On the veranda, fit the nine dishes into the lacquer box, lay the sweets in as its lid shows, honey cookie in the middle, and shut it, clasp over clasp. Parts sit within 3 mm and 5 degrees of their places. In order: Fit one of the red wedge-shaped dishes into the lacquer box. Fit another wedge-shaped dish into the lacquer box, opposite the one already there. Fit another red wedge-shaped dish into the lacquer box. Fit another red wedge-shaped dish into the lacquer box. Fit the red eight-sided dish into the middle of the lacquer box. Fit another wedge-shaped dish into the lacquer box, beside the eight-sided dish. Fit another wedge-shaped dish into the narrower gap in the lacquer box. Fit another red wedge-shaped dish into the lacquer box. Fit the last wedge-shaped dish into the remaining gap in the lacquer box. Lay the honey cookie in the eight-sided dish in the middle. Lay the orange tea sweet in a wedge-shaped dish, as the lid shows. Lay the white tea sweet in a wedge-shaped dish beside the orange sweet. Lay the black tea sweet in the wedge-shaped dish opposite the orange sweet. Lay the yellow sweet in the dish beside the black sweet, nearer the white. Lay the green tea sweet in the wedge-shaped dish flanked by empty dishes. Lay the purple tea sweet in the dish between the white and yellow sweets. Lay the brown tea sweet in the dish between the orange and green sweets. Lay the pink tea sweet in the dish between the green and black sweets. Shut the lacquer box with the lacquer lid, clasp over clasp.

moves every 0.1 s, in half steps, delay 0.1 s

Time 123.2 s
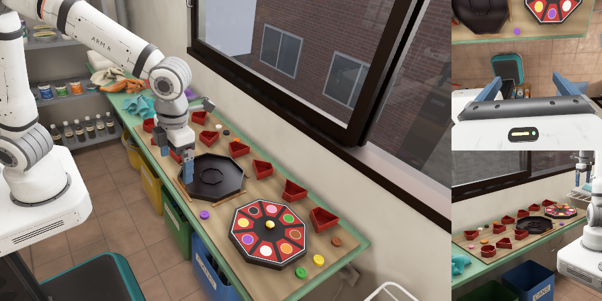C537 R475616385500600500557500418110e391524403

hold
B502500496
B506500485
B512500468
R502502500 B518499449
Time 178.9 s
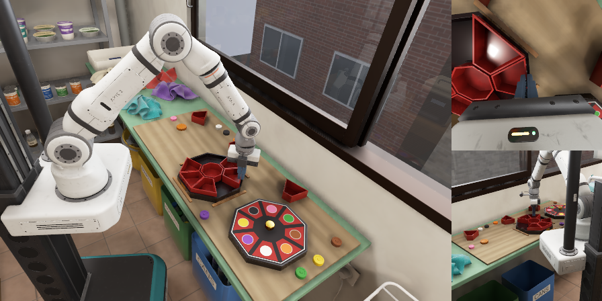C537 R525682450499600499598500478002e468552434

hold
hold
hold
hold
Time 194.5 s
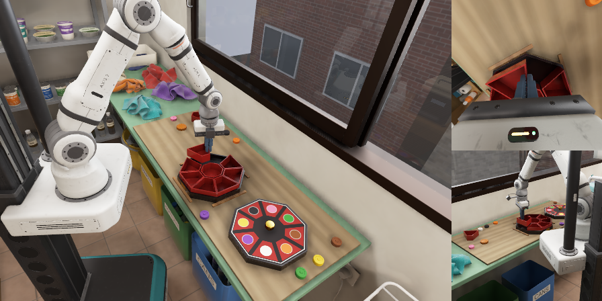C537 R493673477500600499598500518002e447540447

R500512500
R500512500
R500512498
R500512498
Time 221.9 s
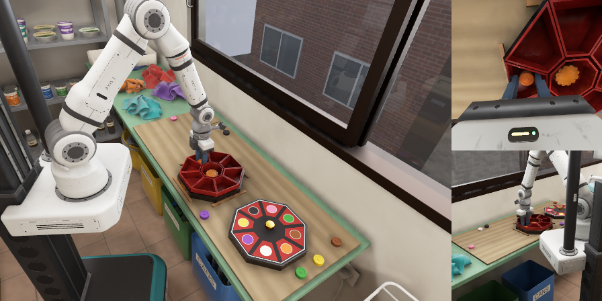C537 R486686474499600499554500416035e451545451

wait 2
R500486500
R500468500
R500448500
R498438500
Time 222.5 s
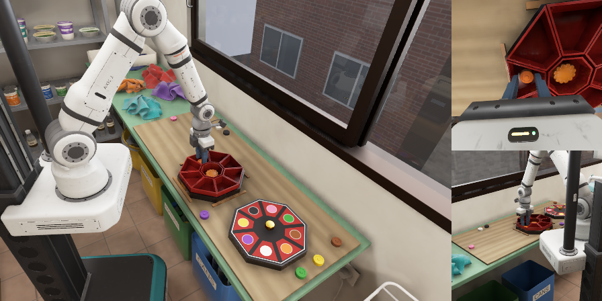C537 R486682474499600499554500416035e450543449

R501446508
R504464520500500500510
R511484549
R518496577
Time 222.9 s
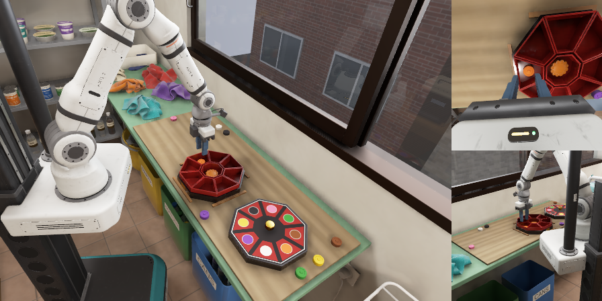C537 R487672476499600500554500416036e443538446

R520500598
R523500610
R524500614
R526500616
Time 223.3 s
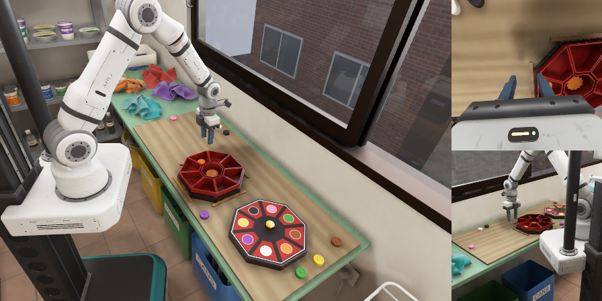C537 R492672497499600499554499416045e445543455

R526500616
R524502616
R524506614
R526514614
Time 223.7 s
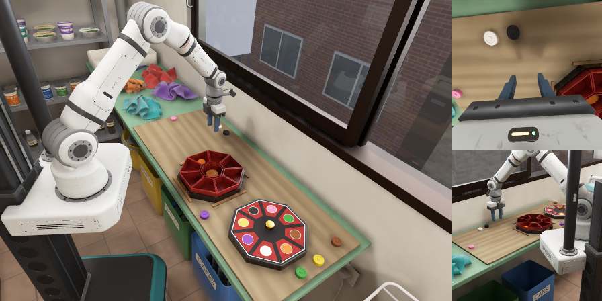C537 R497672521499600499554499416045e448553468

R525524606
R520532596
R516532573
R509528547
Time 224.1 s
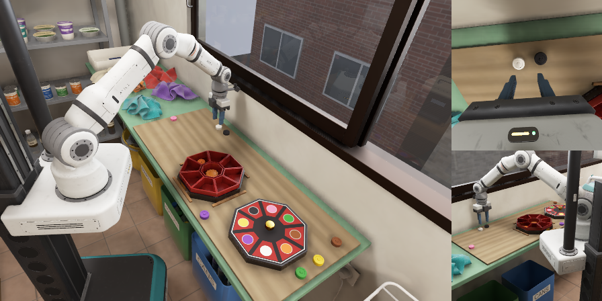C537 R502677542499600499554499416045e452568480

R504518522
R503508508
hold
hold
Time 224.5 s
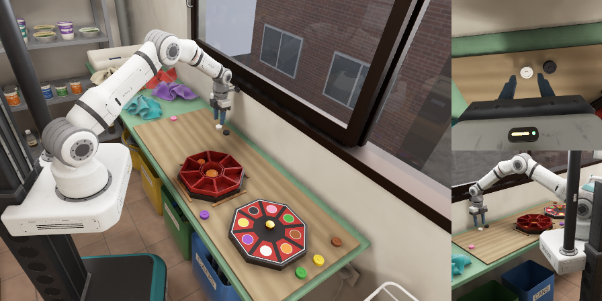C537 R503680546500600499554500416045e453575484

hold
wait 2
R500510500
R500522500
R500532500
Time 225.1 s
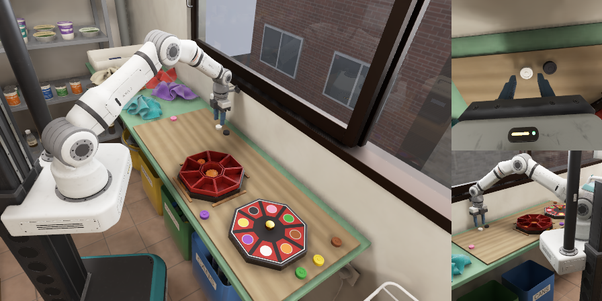C537 R503682546500600499554500416045e453576484

R500532498
R500526498
R500518500500500498485
R500508500
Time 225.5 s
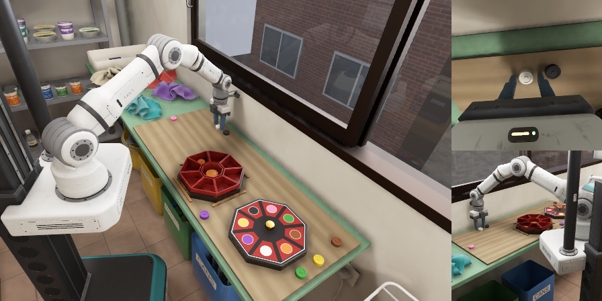C537 R504688546500600499554500416045e455579485

R498504500500500500500
hold
hold
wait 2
R500488496
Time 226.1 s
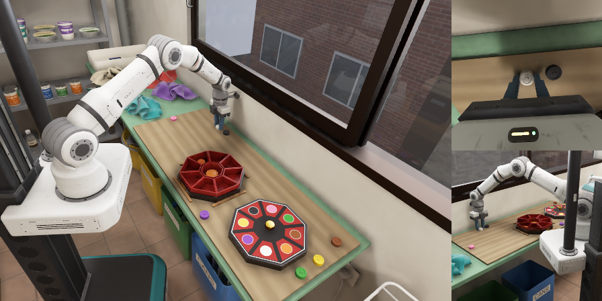C537 R503688546500600499554499416031e455580486

R499470490500504500500
R501446466500512500500
R500430440500520500500
R501432411500528500500
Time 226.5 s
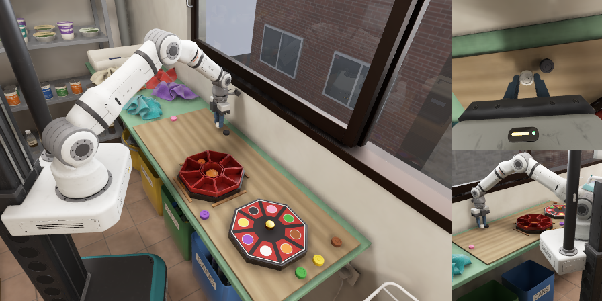C537 R503681541500600499549499413031e454574483

R499448396500534500500
R500470385500536500500
R500486383500538500500
R498496384500538500500
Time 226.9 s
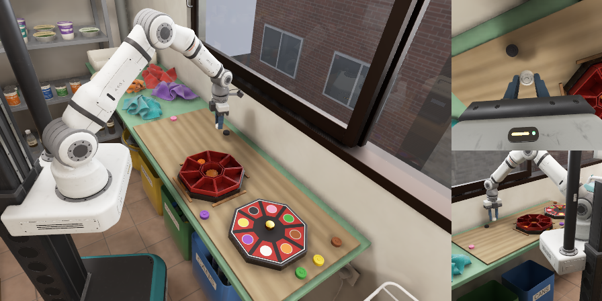C537 R503672520500600500527500404031e451557470

R498498384498538500500
R498500384498536502500
R500502385500536502500
R501508391500534500500
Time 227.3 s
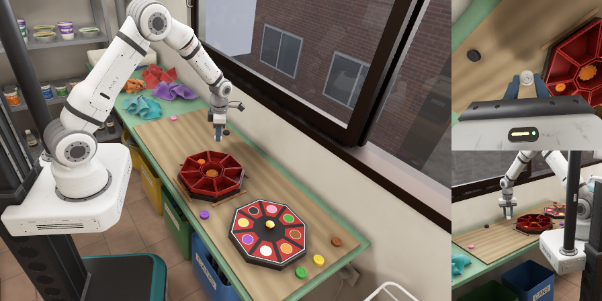C537 R502672496500600500501500400031e451548458

R500512403498532500500
R499516430498524500500
R499516456498514500500
R500510478500506500500
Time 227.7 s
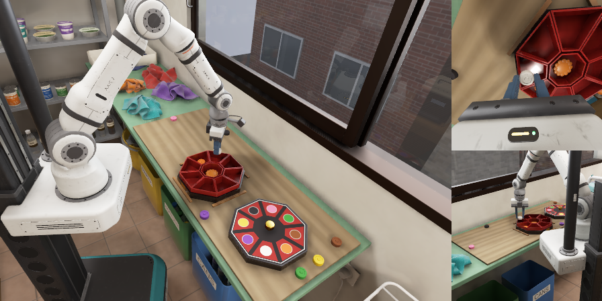C537 R502675478500600500480500402031e452544448

R499504492
R500502498
R500500500498500500500
R500500500
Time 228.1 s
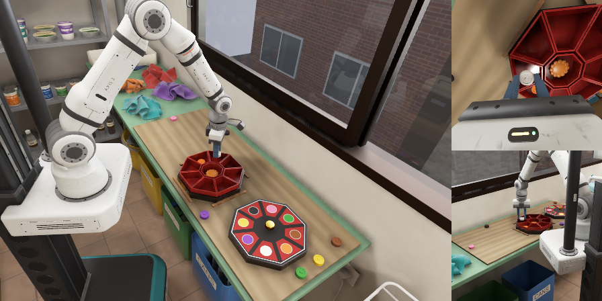C537 R502676476500600500479500402031e453544447

hold
hold
R500508500
R500516500
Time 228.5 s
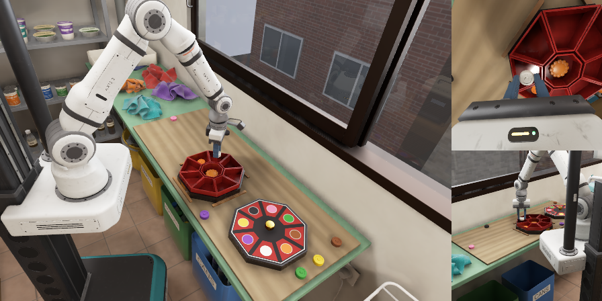C537 R502676476500600500479499402031e453544447

R500528500
R500534500
R500534500
R500528498
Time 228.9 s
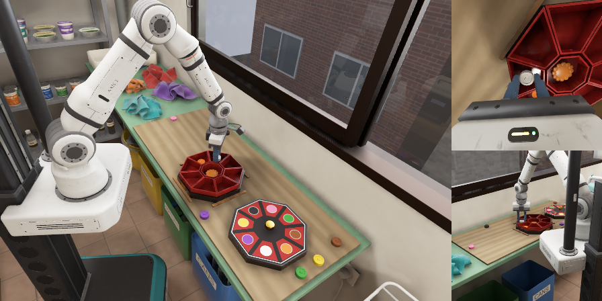C537 R502682476499600499479499402031e456547449

R500520498
R500512500
hold
hold
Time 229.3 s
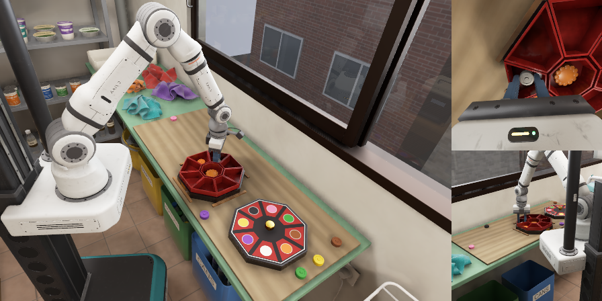C537 R502685476499600500479499402031e458549450

hold
R500500500498500500504
hold
hold
hold
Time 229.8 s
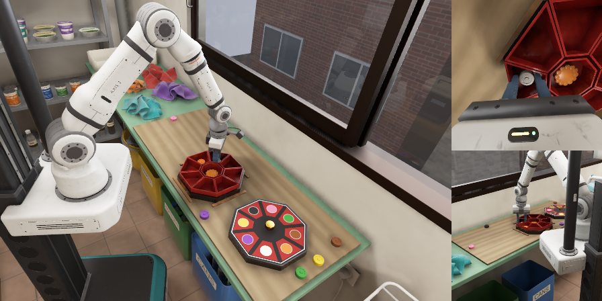C537 R502686476499600499479499402035e458550451

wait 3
R500486500
R500468500
R498448500
R498438500
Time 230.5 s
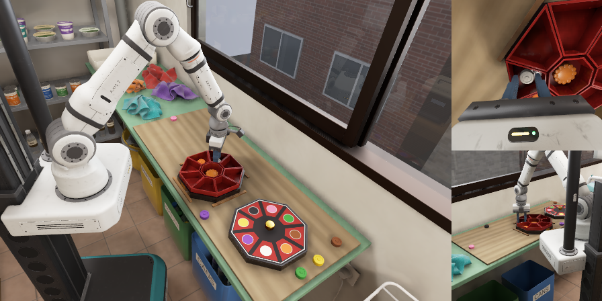C537 R502683476499600499479498402035e457548450

R500446502
R501464510500496500510
R506484536500486500500
R511496563500476500500
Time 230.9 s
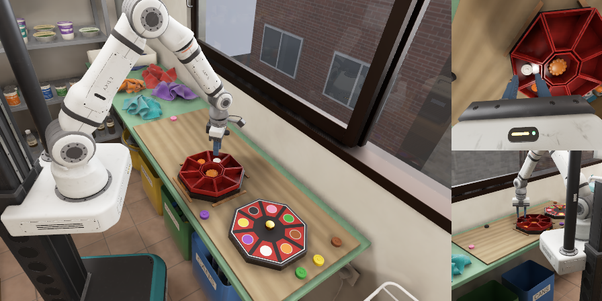C537 R502672477500600499480499402035e451543447

R515500591500466500500
R519500607502460500500
R518500615502456500500
R518502617500456500500
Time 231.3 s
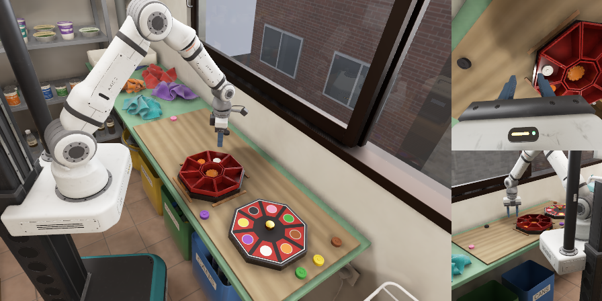C537 R505672494500600499502499400045e452548455

R518506617500456500500
R518514615502456500500
R517524609502458500500
R516532599502462500500
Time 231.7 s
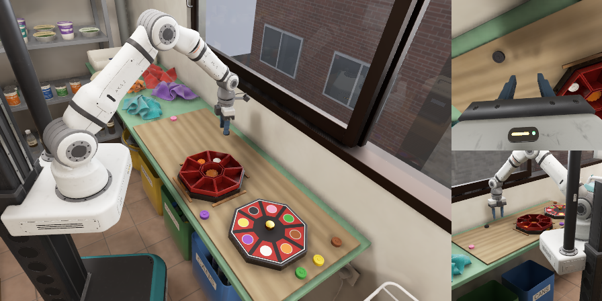C537 R509673518500600499533499406045e455559468

R514534575502470500500
R509528549502480500500
R504516522
R501508508
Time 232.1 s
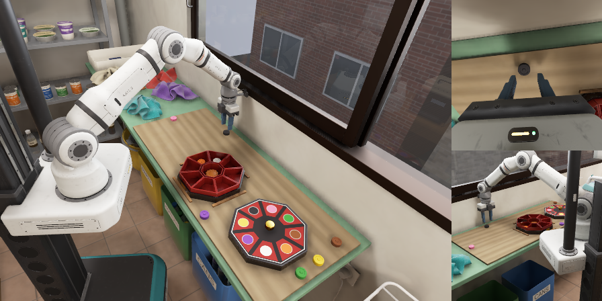C537 R513680534500600499554500416045e458573478

hold
R500500500500500500500
hold
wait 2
R500510500
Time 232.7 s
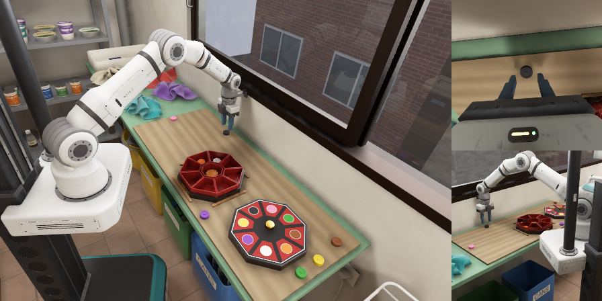C537 R513680535500600499554500416045e458573478

R500520500
R500532500
R498534500
R498528500
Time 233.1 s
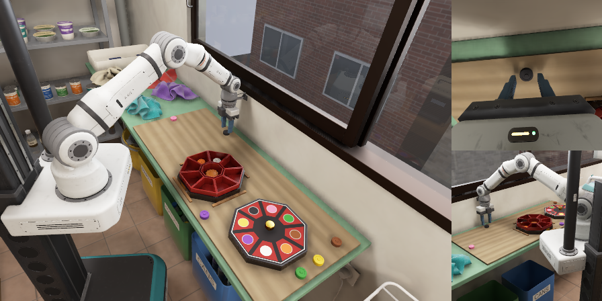C537 R513685535500600499554500416045e459575479

R500516500500500500485
R500508500
hold
hold
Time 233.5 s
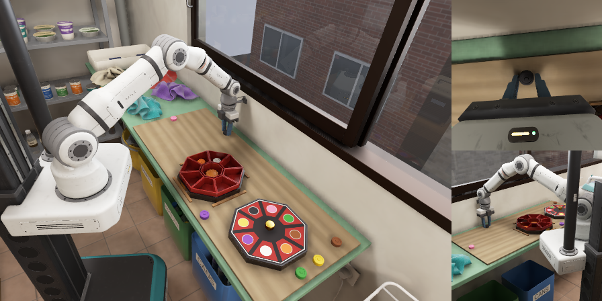C537 R513688535500600499554500416031e460578480

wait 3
R500486496
R499470488
R500446464
R499430436
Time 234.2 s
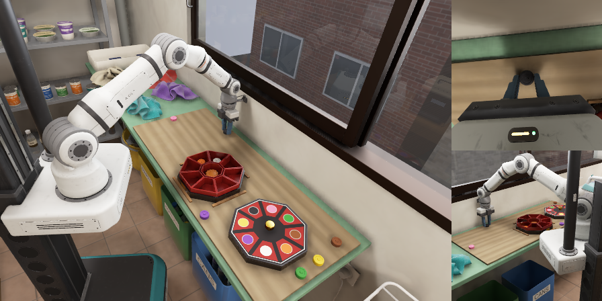C537 R512685533500600499554500416031e459572477

R499432408
R497448392
R496470384
R498486380
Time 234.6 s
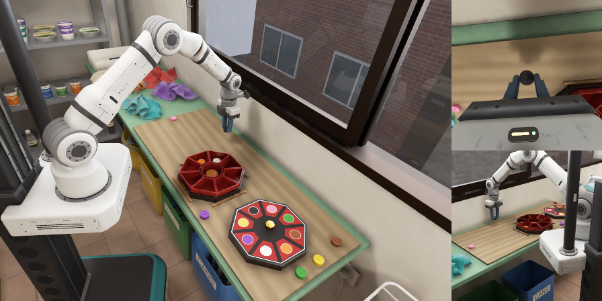C537 R512672514500600500554500416031e456556464

R498496380
R498500380
R496500382
R496498380
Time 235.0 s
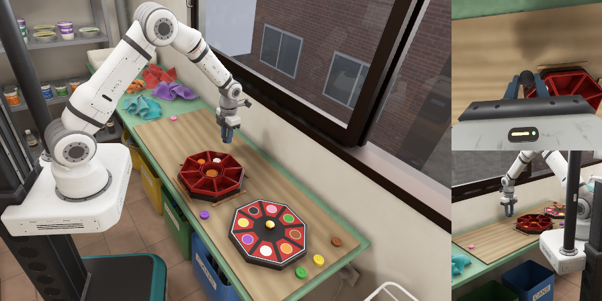C537 R511672493500600500554500416031e455550454

R498498380
R498500382
R496500382
R496500382
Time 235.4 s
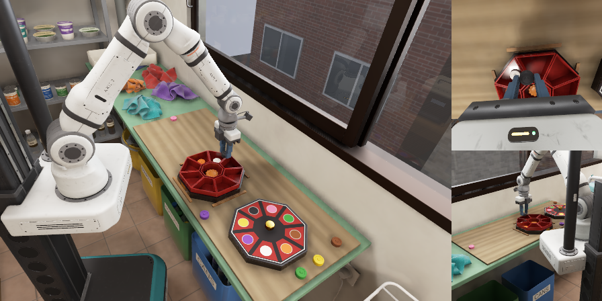C537 R509672465499600500554500416031e455542439

R497506388
R498514402
R498518426
R499516452
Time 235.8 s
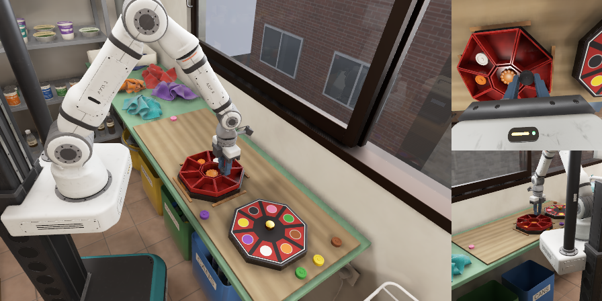C537 R508674443499600500554500416031e456540429

R500512476
hold
R500502500
hold
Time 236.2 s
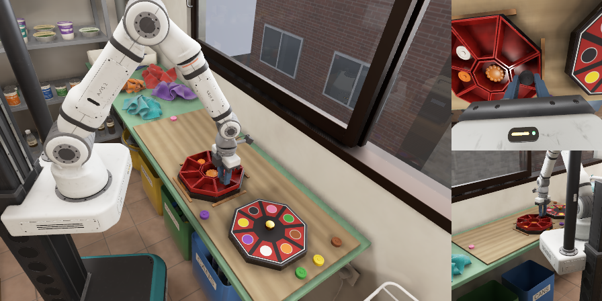C537 R508676438499600500554500416031e457541427

R500500500
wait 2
R500508500
R500518500
R500528500
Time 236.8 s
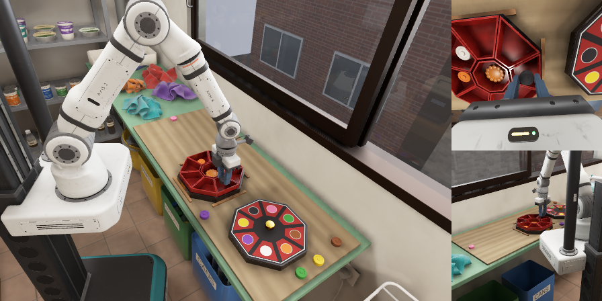C537 R508676439499600500554500416031e457541428

R500534500
R498534500
R500528500
R500520500
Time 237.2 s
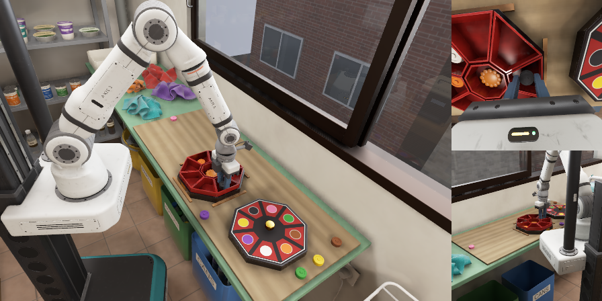C537 R508683439499600500554500416031e461545429

R500512500
hold
hold
R500500500500500500503
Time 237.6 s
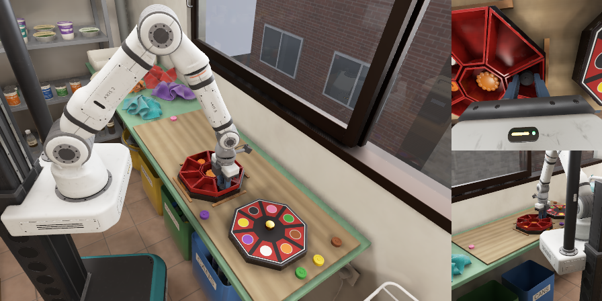C537 R508686439499600500554500416031e463547429

hold
hold
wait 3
R500486500
R500468500
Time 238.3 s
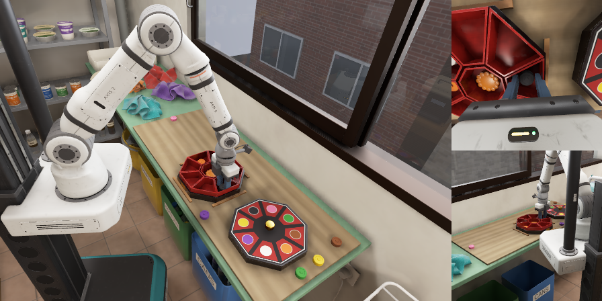C537 R508686439499600500554500416034e463547429

R498448500
R498438500
R502446498500498500500
R509464491500496500511
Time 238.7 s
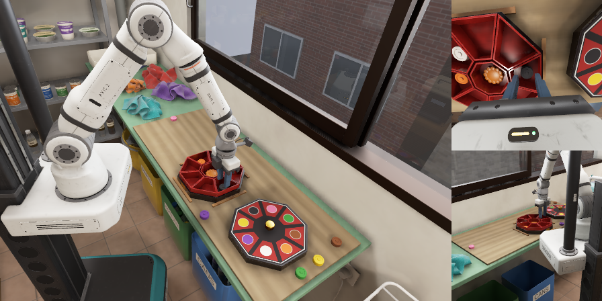C537 R508677439500600500554500416034e457541428

R530484475500492500500
R550496455500486500500
R570500435500478500500
R583500423500474500500
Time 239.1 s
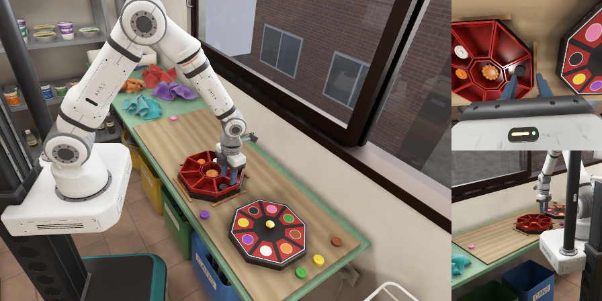C537 R515672432499600500560500420045e459542422

R588500417500474500500
R590502416500474500500
R590500416500472498500
R588500417500472498500
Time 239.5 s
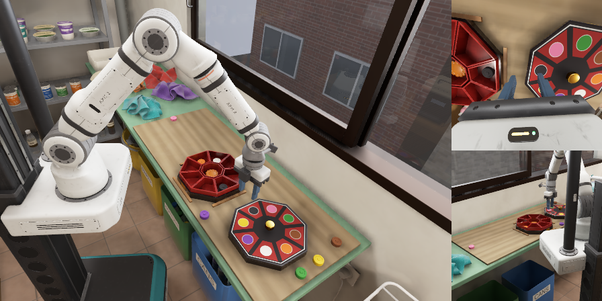C537 R531672417499600500573501431045e466547416

R588500417498472498500
R588500417498472500500
R590500418500472500500
R590500416500474498500
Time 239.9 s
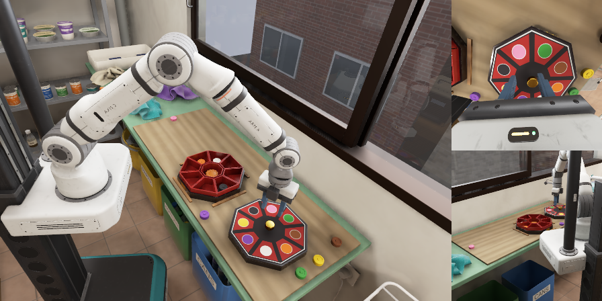C537 R551672397499600500586501450045e478561405

R588502417500474498500
R588504419500472498500
R585510423500474498500
R577516428498476498500
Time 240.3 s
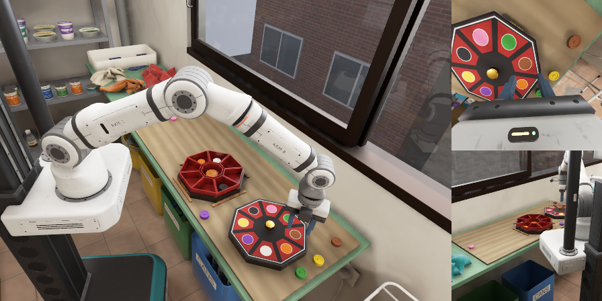C537 R567672382499600500594501465045e485574398

R557520446498482498500
R539520466500488498500
R520512484
R509506493
